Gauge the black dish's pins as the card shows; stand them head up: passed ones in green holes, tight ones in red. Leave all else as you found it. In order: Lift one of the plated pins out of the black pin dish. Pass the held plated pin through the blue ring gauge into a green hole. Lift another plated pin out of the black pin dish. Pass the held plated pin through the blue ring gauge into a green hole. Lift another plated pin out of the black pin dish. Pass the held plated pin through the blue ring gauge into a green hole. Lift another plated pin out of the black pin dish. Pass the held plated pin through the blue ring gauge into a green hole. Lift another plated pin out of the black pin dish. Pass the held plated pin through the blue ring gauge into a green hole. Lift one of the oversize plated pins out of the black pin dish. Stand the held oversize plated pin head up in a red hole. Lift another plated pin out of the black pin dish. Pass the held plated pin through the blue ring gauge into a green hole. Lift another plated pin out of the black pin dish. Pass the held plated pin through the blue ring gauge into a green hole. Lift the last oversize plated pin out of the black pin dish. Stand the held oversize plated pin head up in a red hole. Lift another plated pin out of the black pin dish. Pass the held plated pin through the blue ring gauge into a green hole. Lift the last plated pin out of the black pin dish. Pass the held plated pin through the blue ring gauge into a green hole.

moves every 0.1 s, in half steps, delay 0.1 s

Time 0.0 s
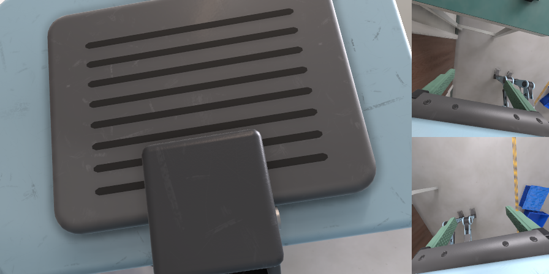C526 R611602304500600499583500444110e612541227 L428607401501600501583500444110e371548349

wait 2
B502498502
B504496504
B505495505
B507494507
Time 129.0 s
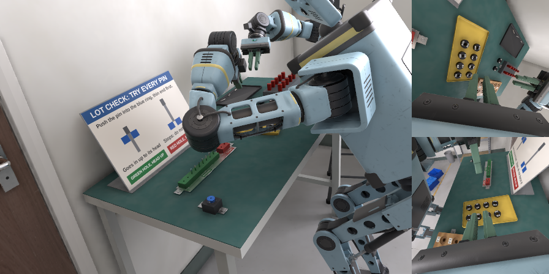C526 R531594583476564427405500532013e612582649 L516595550519580557523440576012e484591454

L532530559508502499500
L514530536
L503520516
L501506504
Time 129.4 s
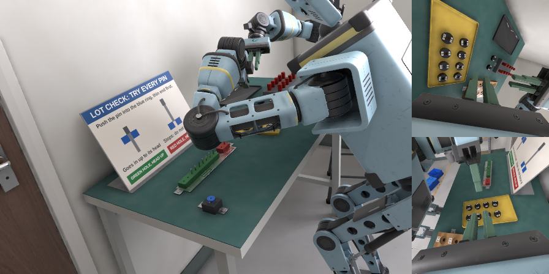C526 R531594583476564427405500532013e612582649 L521601561520577561524436573012e484595465

hold
hold
R492512534506514486503
R485524570511530469507e506472500
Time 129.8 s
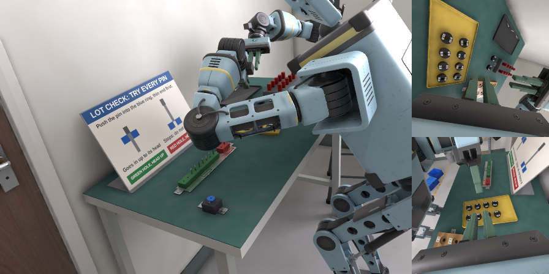C526 R531595583476565428405501533014e612582649 L522601561520577561524436573012e484596465

R480532595514542460500
R479538610517550455504
R478540614519554454500
R477538617520558458504
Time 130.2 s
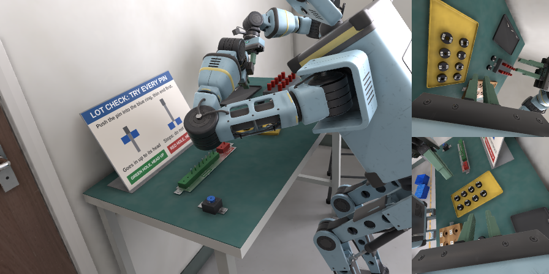C526 R526602605477579443425523562024e613577649 L522601561520577561524436573012e484596465

R477538617522562464500e482474491 Le499500498
R476538619522564465505e477474488 L500500500
R476538619522566470500e473482488
R477538617521566474504e470486486
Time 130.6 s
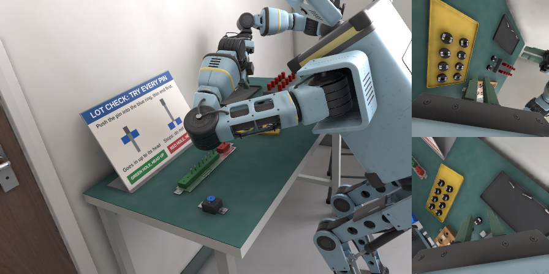C526 R522611630481592466468527591033e609572647 L522601561520577561524436573012e484596465

R477536617523568480500
R475534617524568484504
R475536617524568488500
R476542613525568492500
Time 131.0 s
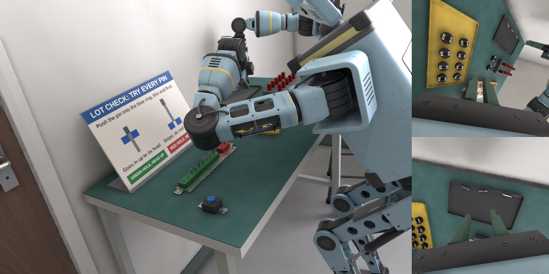C526 R517618655484598490520513597041e602570644 L522601561520577561524436573012e484596465

R482562588520554496500
R486582561515536499500e471528488
R492580532509518501500e484532497
R495560510504506501503e496528499
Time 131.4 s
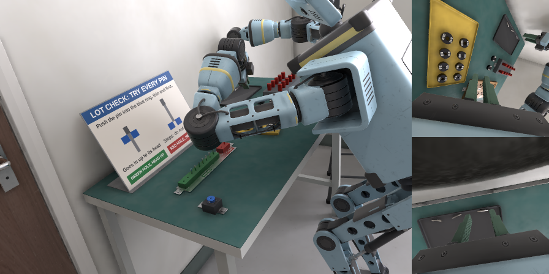C526 R514633672487599508553500585041e593574640 L522601561520577561524436573012e484596465

R497534499
hold
hold
hold
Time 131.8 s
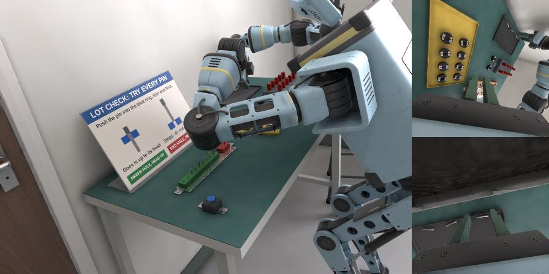C526 R514639673487599509553499585044e592578640 L522601561520577561524436573012e484596465

R500500500
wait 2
R515504493494502494500
R527510487490502489500
R520512491493502492500
R507510496
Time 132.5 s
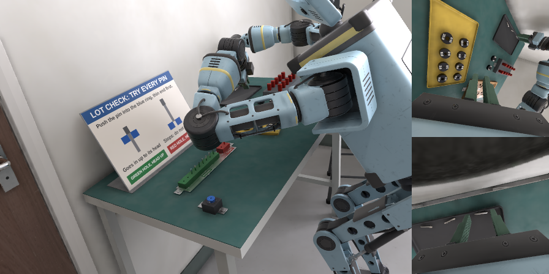C526 R516639671491599506554500584044e593578641 L521601561520577561524436573012e484596465

R500512500
R500514500
R500516500
R500514500
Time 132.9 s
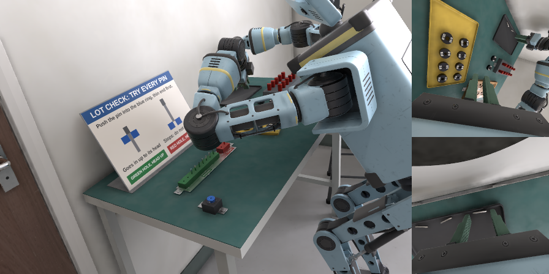C526 R517642671492600504555500584044e593580641 L521601561520577561524436573012e484596465

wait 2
R500502500
R500500500
R498500501
R496500501500500500484
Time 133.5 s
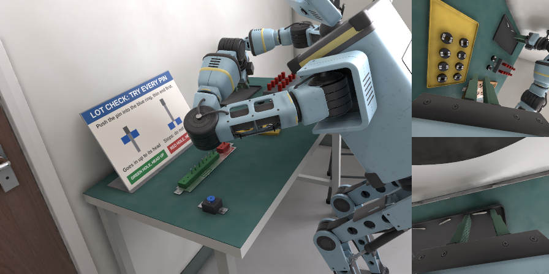C526 R517644671492600505555500584044e593580641 L522601561520577561524436573012e484596465

hold
hold
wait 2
R501500502500500500496
hold
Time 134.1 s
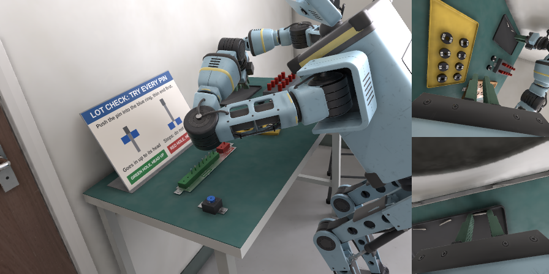C526 R517644671492600505555500584031e592581640 L522601561520577561524436573012e484596465

R500500500
hold
R501500497
R515498489
R532498481
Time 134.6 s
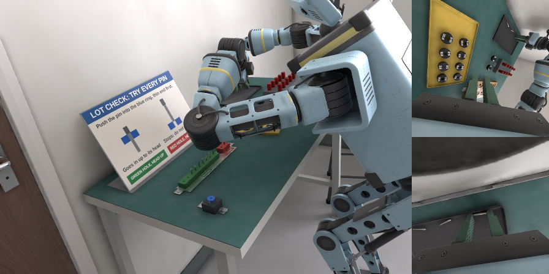C526 R517644671492600505555500584031e592581641 L522601561520577561524436573012e484596465

R536500480e545484523
R529502480
R515500487
R507500496499500498512
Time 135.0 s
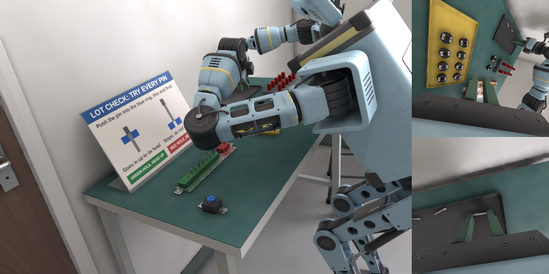C526 R523643667492600505555500584031e601578645 L522601561520577561524436573012e484596465

R500500500
hold
hold
hold
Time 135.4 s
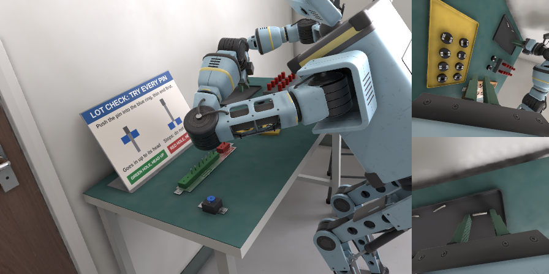C526 R524643666493600504555500584043e602578645 L522601561520577561524436573012e484596465

hold
R500498500500502500497
R501484502498516501500
R501470504496534501494
R502474508494560500500
R503488510494582500493
